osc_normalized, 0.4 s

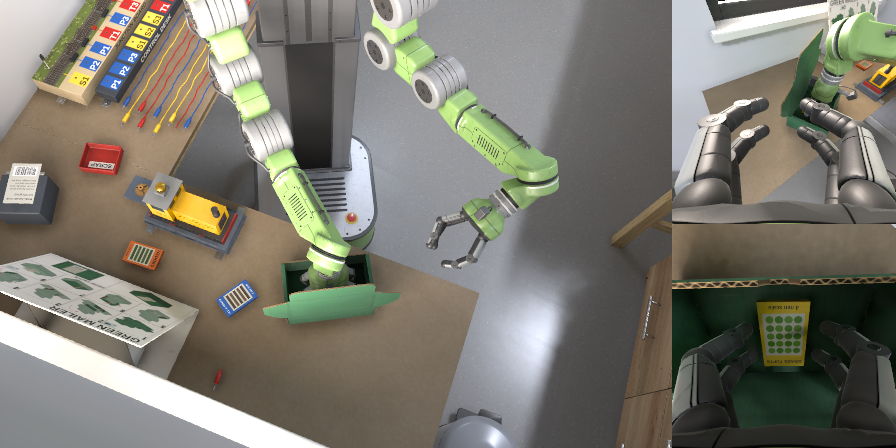R 580 4 847, 4 0 -100, -4 100 0, 74, tips 18 -42 147, 18 48 147, -18 42 146, -18 -42 147. L 589 243 1092, 44 -77 -47, -87 -50 0, 34, tips 19 25 147, 18 -25 146, -18 -25 147, -18 25 146. Base. Camera 991 -36 2281, -38 5 -92, 8 100 2

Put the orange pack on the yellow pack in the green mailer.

[-0.021, -0.110, 0.423, 0.011, -0.088, -0.083, -0.08, 0.000, 0.000, 0.000, 0.000, -0.035, 0.001, 0.000, 0.000, 0.000, 0.000, 0.000, 0.000, 0.000, 0.000, 0.000, 0.000, 0.000, 0.000, 0.46, 0.000, 0.000, 0.000, 0.000, 0.000, 0.000, 0.000, 0.000, 0.000, 0.000, 0.000, 0.000, 0.000, 0.000, 0.000]
